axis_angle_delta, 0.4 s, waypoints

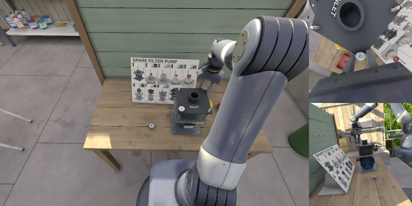R 518 -87 255, -1 1 -100, 61 79 0, 36. Base. Camera 14 156 799, 59 2 -81, 4 -100 0

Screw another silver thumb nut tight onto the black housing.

position: 0.1 0.0 0.0; rotation: -0.02 0.03 -1.00 5.8; gripper: 0.0
base: 0.0 0.0 0.0
